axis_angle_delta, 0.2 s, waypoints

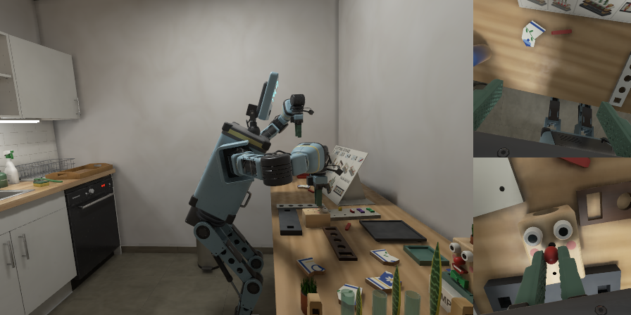R 393 -301 97, 0 -1 -100, 7 -100 1, 15. L 377 210 354, 0 0 -100, 0 -100 0, 110. Base. Camera 187 -1363 451, -12 98 -14, 99 11 -5

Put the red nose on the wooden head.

right position: -0.2 -0.1 -0.9; rotation: 0.02 0.91 0.41 0.2; gripper: 0.0
left position: 0.1 0.0 0.0
base: 0.0 0.0 0.0
